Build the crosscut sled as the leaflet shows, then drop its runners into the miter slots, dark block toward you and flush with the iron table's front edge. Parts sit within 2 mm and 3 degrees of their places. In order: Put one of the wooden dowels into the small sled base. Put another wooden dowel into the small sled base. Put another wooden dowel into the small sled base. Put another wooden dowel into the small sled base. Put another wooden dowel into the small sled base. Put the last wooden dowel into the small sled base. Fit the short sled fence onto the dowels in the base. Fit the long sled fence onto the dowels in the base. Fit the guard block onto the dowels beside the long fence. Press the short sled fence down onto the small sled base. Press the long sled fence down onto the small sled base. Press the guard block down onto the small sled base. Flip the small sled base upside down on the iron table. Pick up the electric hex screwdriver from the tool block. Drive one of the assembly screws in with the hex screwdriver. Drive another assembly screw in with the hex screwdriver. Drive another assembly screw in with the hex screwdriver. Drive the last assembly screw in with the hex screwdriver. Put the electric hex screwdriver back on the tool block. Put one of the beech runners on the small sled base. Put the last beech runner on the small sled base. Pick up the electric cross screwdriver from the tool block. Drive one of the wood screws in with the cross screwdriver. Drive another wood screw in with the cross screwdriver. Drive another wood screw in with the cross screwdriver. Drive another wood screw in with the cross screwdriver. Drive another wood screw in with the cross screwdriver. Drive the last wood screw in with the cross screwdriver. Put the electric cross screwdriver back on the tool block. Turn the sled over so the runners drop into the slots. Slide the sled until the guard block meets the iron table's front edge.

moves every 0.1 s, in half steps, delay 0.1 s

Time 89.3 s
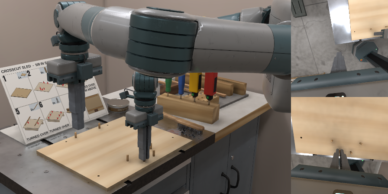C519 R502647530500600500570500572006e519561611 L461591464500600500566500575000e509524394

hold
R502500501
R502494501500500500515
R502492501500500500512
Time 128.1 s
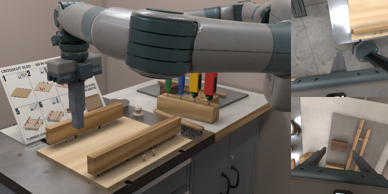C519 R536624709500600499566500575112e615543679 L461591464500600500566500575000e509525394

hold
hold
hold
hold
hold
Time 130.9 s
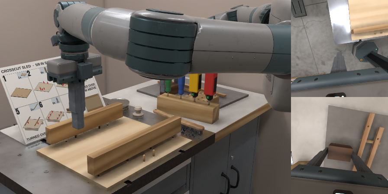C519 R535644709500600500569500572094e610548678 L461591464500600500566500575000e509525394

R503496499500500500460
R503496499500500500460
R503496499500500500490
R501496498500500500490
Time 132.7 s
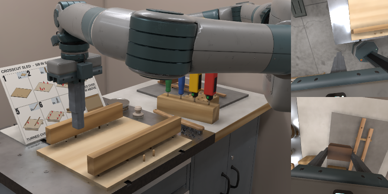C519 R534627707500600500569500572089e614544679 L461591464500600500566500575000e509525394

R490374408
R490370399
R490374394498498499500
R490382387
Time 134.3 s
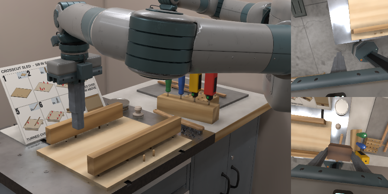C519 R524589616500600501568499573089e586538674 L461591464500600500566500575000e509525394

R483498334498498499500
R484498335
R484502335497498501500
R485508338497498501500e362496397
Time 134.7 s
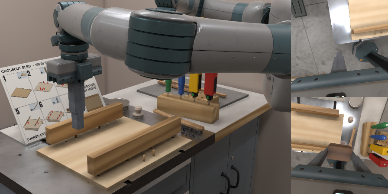C519 R520589588500600501567499574089e561536663 L461591464500600500566500575000e509524394

R485526343
R486544350
R486570363
R488592373
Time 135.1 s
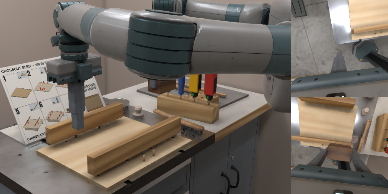C519 R517594561500600501567499574089e538537645 L461591464500600500566500575000e509525394

R488606382497498501500
R490610387
R490610390
R490608399e462574402
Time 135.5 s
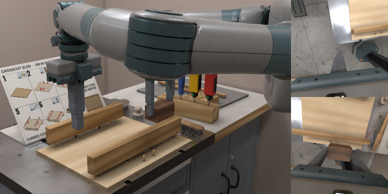C519 R515612540500600500566499575089e524548626 L461591464500600500566500575000e509524394

R493600425e478566428
R497588458e494556459
R500572487
R502558501
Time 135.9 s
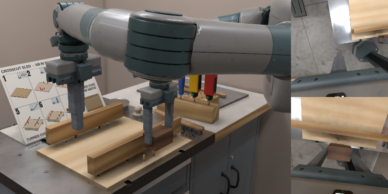C519 R514629527500600500566500575089e519560612 L461592463500600500566500575000e509524393

R502536505
hold
hold
hold
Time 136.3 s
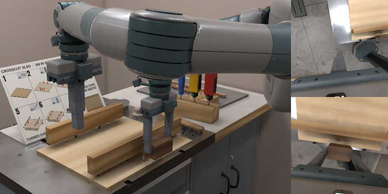C519 R514636527500600500566500575089e520565612 L461591464500600500566500575000e509524394

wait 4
R504498502
R504498504
hold
hold
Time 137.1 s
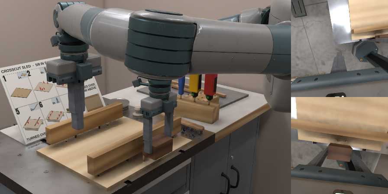C519 R514636527500600500566500575089e520565612 L461591464500600500566500575000e509524393

hold
R501498503
R489498512
R477498524
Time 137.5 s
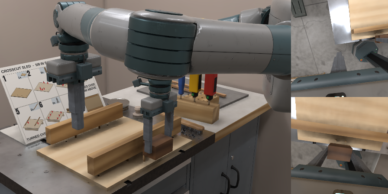C519 R514636528500600500566500575089e521565612 L461591464500600500566500575000e509524393

R468498533500500500500
R467498535
R476498526
hold
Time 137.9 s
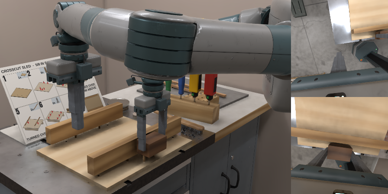C519 R508636533500600500566500575089e522564616 L461591464500600500566500575000e509524393

R497504505
R498508504
R497514505
R497514505
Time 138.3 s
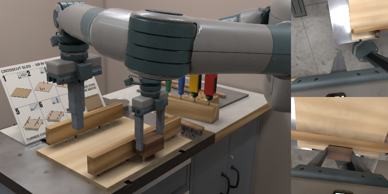C519 R507637534500600500566500575089e523565617 L461591464500600500566500575000e509524393

R500516504
R504516502
R504514502
R502512501
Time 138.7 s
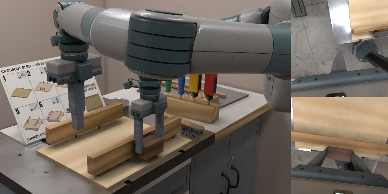C519 R507640534500600500566500575089e523566617 L461591464500600500566500575000e509524393

hold
R501510503500500500500
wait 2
R502506501
R502502501
R509502496
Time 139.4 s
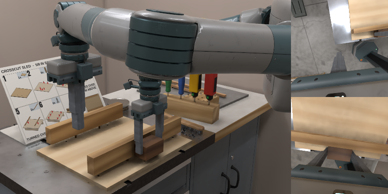C519 R506640534500600500566500575089e523567617 L461591464500600500566500575000e509524394

R515502488
R526502479
R538502470
R545502464
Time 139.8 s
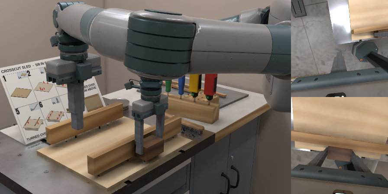C519 R507640534499600501566500575089e523567616 L460592464500600500566500575000e509524394

R547500461e490508475
R549500460
R547500461
R542500465
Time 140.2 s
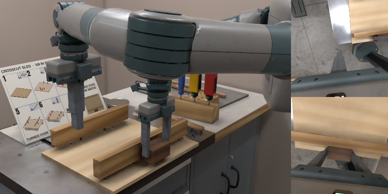C519 R513640529499600501566500575089e521568612 L461591464500600500566500575000e509524393

R537500471
hold
R520498488
R513498491
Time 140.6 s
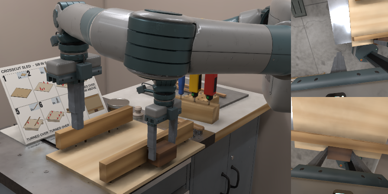C519 R517640525499600501566500575089e520569609 L461591464500600500566500575000e509524393

hold
hold
hold
hold
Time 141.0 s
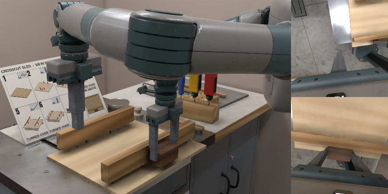C519 R518640524500600501566500575089e520570608 L461591464500600500566500575000e509524393

R506496496 L493512550502500501500
R506494496498500499523 L483528601
L475540642503500504500
R504490502 L474542655
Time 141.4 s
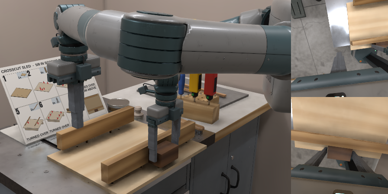C519 R519640523500600500566500575112e520570608 L459594473500600501566500575000e505525399

R503474504 L475542653504500506500e444518629
R504450502 L474542650
R503432499 L475542648504500504500
R502428501500498500460 L475542648504500504500
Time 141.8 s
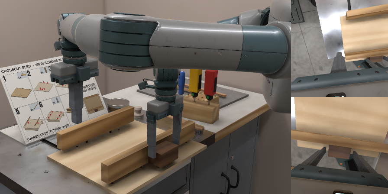C519 R519635524500600500566500575112e519568608 L453602500498600502566500575000e495528420

R496436512502498501460 L474542650504500504500
R487448527500500500460 L472542649504500506500
R466466563500500500460e520464559 L472542649504500506500
R443482599500500500460 L474542650504500506500
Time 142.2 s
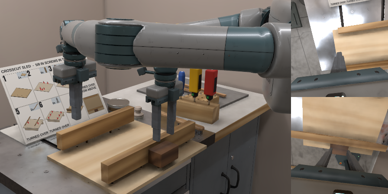C519 R517625526500600500566500575045e518561609 L448610525497600504566500575000e490534444

R428492625500500500468 L473546648505500507500
R425498632 L475552639505500507500
R423498631 L480562606
R423498631 L488566568
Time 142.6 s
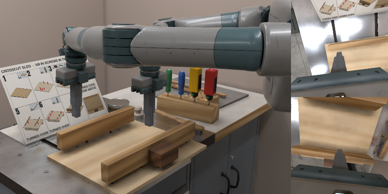C519 R505623547500600499566500576000e526556626 L443619551494600506566499575000e491540471

R422496629 L493550528
R420496628 L497524505503500504500
R421496626
R422498629e537486543
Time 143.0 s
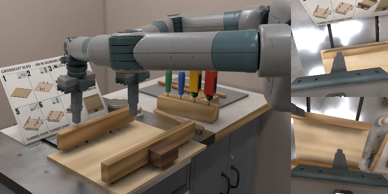C519 R490623570501600499565500576000e535554640 L442627557493600506566500575000e494547482

R426498624e527484531
R433502616
R452514581
R473524545 L502498496
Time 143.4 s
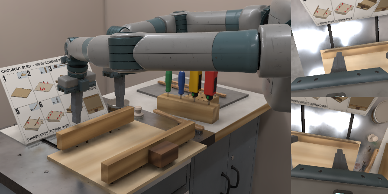C519 R478624591501600499566500576000e541551647 L442627557493599507566500575000e493547481

R491522513
hold
hold
hold
